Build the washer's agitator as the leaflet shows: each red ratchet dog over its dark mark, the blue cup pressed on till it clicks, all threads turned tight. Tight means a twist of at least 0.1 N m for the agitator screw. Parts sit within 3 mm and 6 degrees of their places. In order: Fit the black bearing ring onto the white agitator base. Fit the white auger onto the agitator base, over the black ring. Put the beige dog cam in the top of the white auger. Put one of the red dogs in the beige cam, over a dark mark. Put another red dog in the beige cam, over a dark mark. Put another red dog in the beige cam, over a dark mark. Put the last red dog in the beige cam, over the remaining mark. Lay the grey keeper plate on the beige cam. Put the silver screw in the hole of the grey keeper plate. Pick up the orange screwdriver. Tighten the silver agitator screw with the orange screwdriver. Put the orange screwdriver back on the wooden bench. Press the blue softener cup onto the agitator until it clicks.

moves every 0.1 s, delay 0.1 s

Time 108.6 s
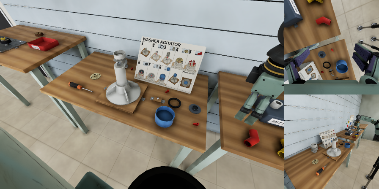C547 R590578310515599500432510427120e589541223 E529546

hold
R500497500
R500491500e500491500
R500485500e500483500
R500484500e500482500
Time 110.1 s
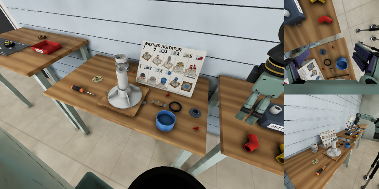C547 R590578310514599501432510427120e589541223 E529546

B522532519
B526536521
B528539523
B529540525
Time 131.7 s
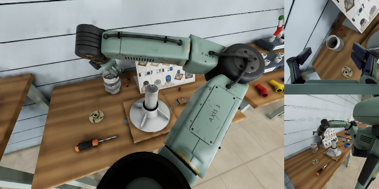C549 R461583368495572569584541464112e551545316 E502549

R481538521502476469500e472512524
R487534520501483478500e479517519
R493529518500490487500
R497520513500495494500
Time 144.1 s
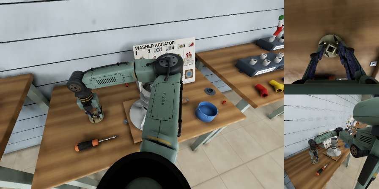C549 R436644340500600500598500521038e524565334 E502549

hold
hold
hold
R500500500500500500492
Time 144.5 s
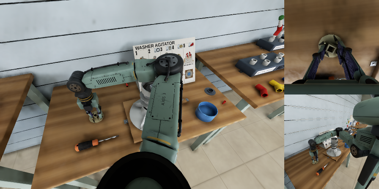C549 R436644340500600500598500521036e524565334 E502549

hold
hold
hold
hold
R500495500
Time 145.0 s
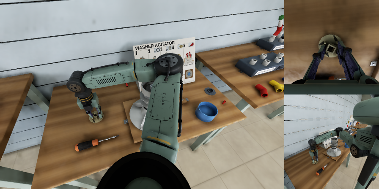C549 R436644340500600500598500521036e524565334 E502549

R500489500
R501477500
R503466499500502500500e505479495
R508455498500507500500
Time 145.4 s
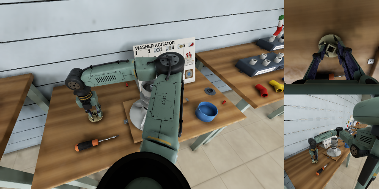C549 R436637340500600500598500521036e526560332 E502549

R513449498500512500500
R518445497500516500500e518469485
R521444496499517499500e520471484
R527444495499518499500e524485485
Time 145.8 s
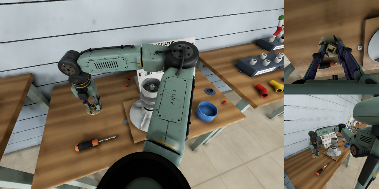C549 R441618339499600501600501505036e531551328 E502549

R532445495499519499500e528488483
R537448494499519500500e531483477
R541448493500520500500e533478471
R545453492500520499500e534479467
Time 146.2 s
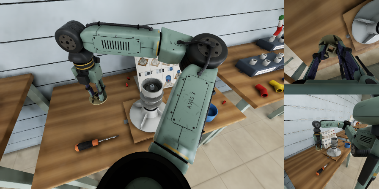C549 R456592336499600500597501475036e547541317 E502549

R549458492499520499500e535482463
R554467491499520499500e538489460
R556478491499520499500e538496459
R556491492499519500500e538503458
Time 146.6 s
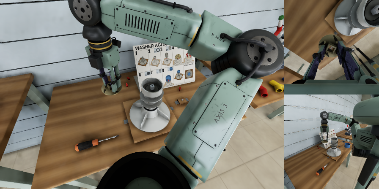C549 R477576332500600501586501448036e562536300 E502549

R554502494499516500500e535510461
R546509500499512499500e529514469
R538511506500509499500e519507474
R523509508e510501483
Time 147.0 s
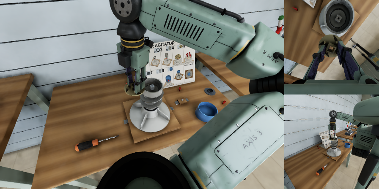C549 R498577331499600500573500431036e574540286 E502549

R513506507500502499500e504500492
R505503504e501501499
R501502502500500500500e500501500
hold
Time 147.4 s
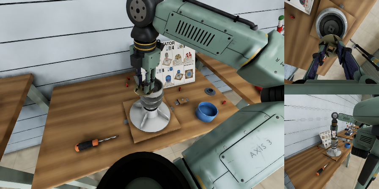C549 R503579333500600500571500429036e576541284 E502549

hold
R503499503
R507500507
R512500512500501500500
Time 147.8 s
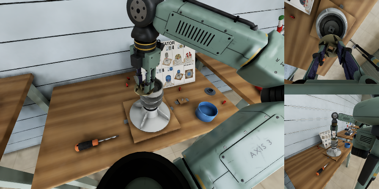C549 R504579334500600500571500429036e576541284 E502549

R516501515
R517502517500501500500
R516503516e502503499
R510507510
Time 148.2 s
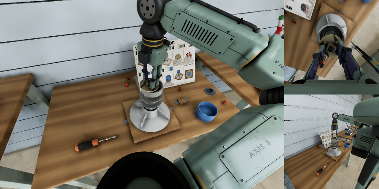C549 R510580340500600500570500429036e577543284 E502549

R504510504
R500511501
R500509500
R500506500
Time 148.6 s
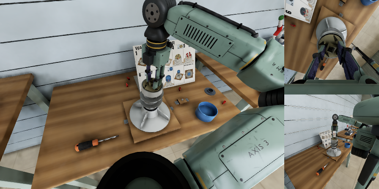C549 R512584342500600500570500429036e578546284 E502549

R500503500
hold
hold
R500500500
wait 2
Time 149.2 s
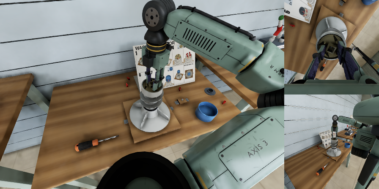C549 R512585342500600500570500429036e578546284 E502549

R500502500
R500504500
R500506500
R500507500
R500506500
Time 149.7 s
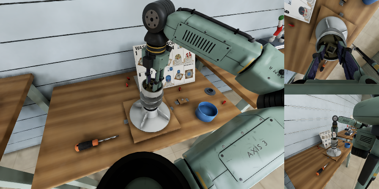C549 R512587342500600500570500429036e578547284 E502549

R500505500
hold
hold
hold
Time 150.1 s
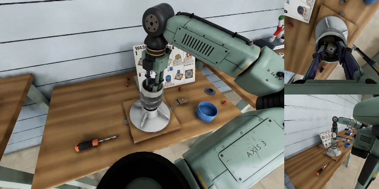C549 R512589342500600500570500429036e579548284 E502549

R500500500500500500510
R500500500500500500507
hold
hold
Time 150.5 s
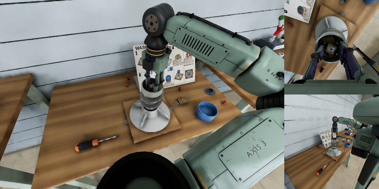C549 R512589342500600500570500429043e579548284 E502549

R500497500
R500493500e498493499
R499484500e496489499
R499472501500501500500e494485500
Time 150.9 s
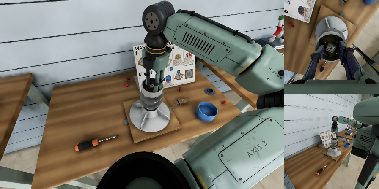C549 R512585342500600500570500428043e578546284 E502549

R491465507500508500481e486477507
R476465518500521500500e474467517
R464481531500532500500e466472530
R459504541500538500500e465491543
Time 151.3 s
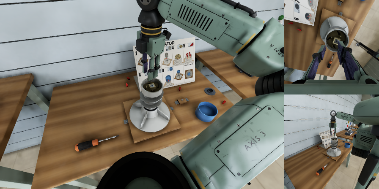C549 R504572350500600500548500412029e568535291 E502549

R462525546500539500500e470513549
R465538548501538500500e470520547
R471543546501536500500
R474545546501536500500
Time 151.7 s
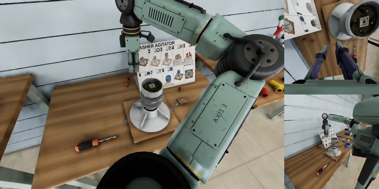C549 R489586369500600499495499400024e555540310 E502549

R477544545501534500500
R479544544501533500500e470516527
R481544542501532500500e470517525
R484543540501530500500e471520523
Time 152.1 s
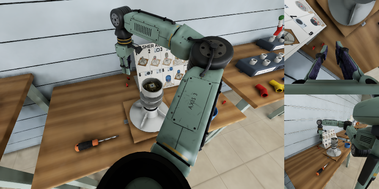C549 R480603388500600499448499414024e542547323 E502549

R485543537501528500500e471523521
R487543534501525500500e472524518
R489540528501520500500
R492537521502516500500
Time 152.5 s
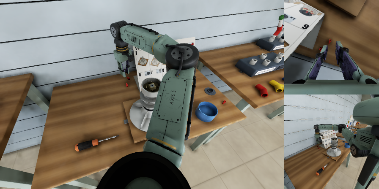C549 R474620402500600499421499439024e529557331 E502549

R494531513501511500500
R498522506
R499512502501501500500
hold
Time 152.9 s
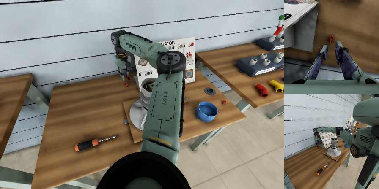C549 R473630406500600500415500447024e526563333 E502549

hold
hold
R502505498
R504510495
R506518491e510502498
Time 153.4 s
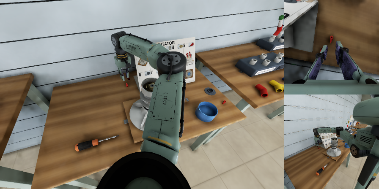C549 R473631405500600500415500447024e528563333 E502549

R507524490
R505525493500499500500
R502522497
R501515499
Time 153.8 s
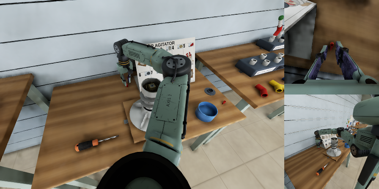C549 R475640402500600500416500446024e531566332 E502549

R501508500
R500503500
hold
R500500500500500500484
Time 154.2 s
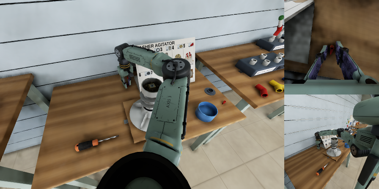C549 R475644402500600500416500446024e531568332 E502549

hold
hold
hold
hold
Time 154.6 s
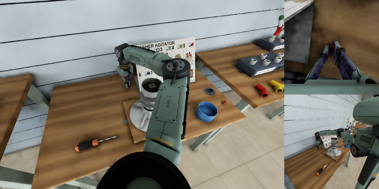C549 R475644402500600500416500446011e531568332 E502549

hold
hold
R499500500500500500497
hold
R500500500
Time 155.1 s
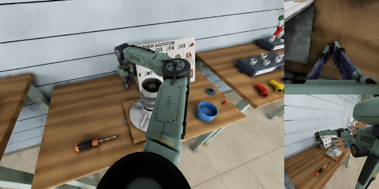C549 R475644402500600500416500446010e531568332 E502549

hold
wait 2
R500495500
R500488500
R499476500
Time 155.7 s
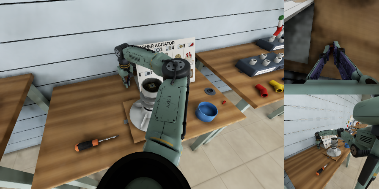C549 R475643402500600500416500446010e531568332 E502549

R499465500500499500500e497480499
R496453501500495500500e494476499
R494445502500492500500e491475499
R492441502500490500500e489474498
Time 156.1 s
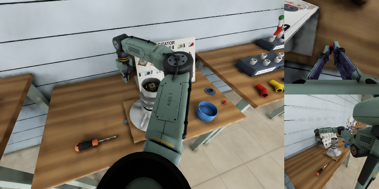C549 R475629402500600500417500444010e531560331 E502549

R492440502500489500500e486474498
R491437502499488500500e481474498
R492436502499488499500e477476498
R494436503500487499500e475476497
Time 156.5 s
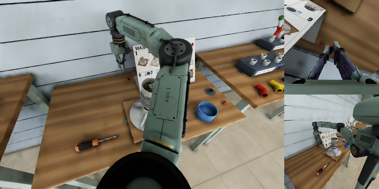C549 R471600403500600500429500430010e523547330 E502549

R497434503500487500500e473475496
R506436497500486500500e482475493
R515443488500485500500e498476489
R527463473500484499500
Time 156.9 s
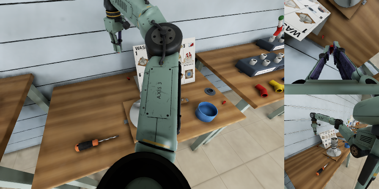C549 R471573402500600500444500417010e516537327 E502549

R536481459500484500500
R540497452500486500500e568489469
R538504451499487500500e562493466
R537508450499488500500e557498464
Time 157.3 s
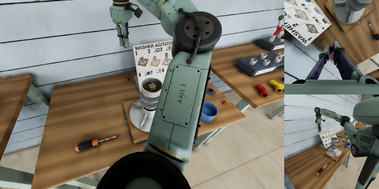C549 R486566385500600501464501407010e541531314 E502549

R536510452499489500500e552503464
R534513455498490500500e545507466
R532514457498490500500e541510466
R530517459499491500500e538513466
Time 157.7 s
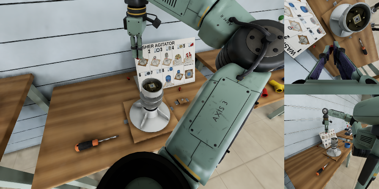C549 R499569368500600501478501402010e557532303 E502549

R527519463499492500500e533515469
R521523470499494500500e526516475
R516525478499495500500e520516482
R509520488e512512490
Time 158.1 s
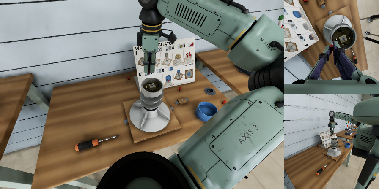C549 R510576352500600501490501401010e571537289 E502549

R504513495499499500500e505507497
R501507499e502503500
R500503500e501501500
hold
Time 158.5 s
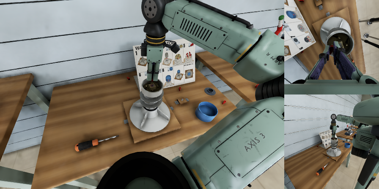C549 R512583349500600501493501400010e575541287 E502549

hold
R500501500500498500500
R499502500500496500500
R499504499
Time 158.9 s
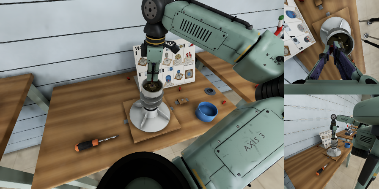C549 R512583349500600501494501400010e575541287 E502549

R500505499500498500500
R500504500
R500503501
hold
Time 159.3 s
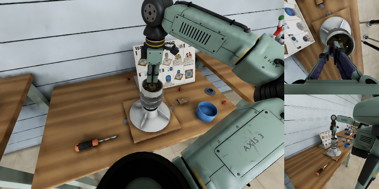C549 R512585349500600500497500400010e575543287 E502549

hold
hold
R500500500500500500508
hold
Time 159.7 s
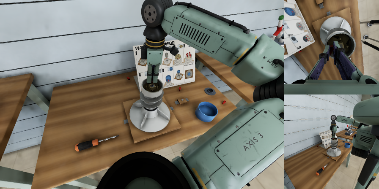C549 R512585349500600500497500400010e575543287 E502549

hold
hold
R500497500
R500492500
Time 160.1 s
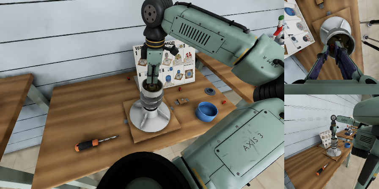C549 R512585349500600500497500400018e575543287 E502549

R497485504500501500500
R492478513500504500500e486484510
R484477527501509499506e476479520
R476484541502513497500e466480532
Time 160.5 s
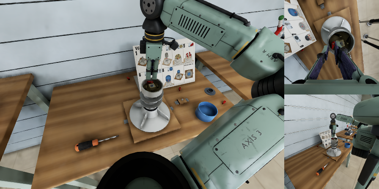C549 R511579352500600500495500400018e572540289 E502549

R470494550503516497500e461490542
R468502555503517497500e458504548
R468511555504518497500
R467521555505519497500
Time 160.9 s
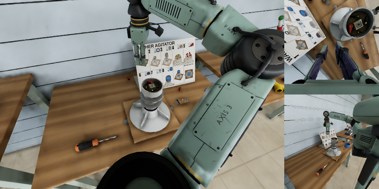C549 R498575374505600502471504404024e552537311 E502549

R467529554505519497500
R470534551505518497500e455515532
R472539549506518498500e455518530
R473543546506518498500e456523526
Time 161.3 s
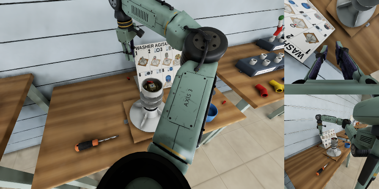C549 R484588397511599506446511417024e532543325 E502549

R475547542506518498500e457526523
R477550538506518498500e459529519
R482551532506517498500e464530515
R487552526506515498500e471530511
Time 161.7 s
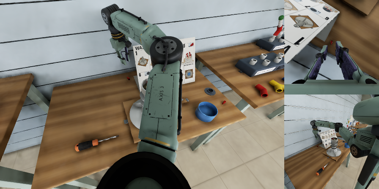C549 R474607413515598509427517434024e514555334 E502549

R492550520505511499500e479527508
R497544514504507500500
R500534509503505500500
R501522505
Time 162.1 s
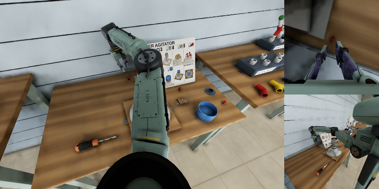C549 R472626421519598511418522447024e507565337 E502549

R501511502
R501504501
hold
hold
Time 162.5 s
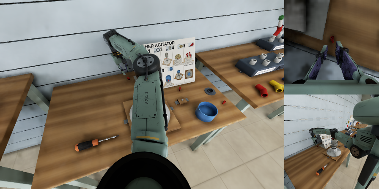C549 R472631422519597512417522448024e506567337 E502549

hold
R503504498
R505510496
R509518494
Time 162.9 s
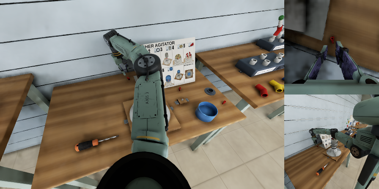C549 R473632422519597512417522448024e507567337 E502549

R510524493
R509524496
R506521499e503506501
R503514501e498503501
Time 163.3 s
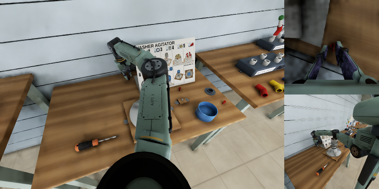C549 R476642419519597512417522448024e513571337 E502549

R501507501e499503501
hold
hold
R500501500
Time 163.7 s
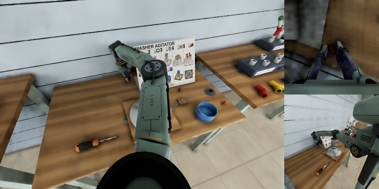C549 R477645420519597512417522448024e513573337 E502549

R500501500500499500484
R500500500
hold
hold
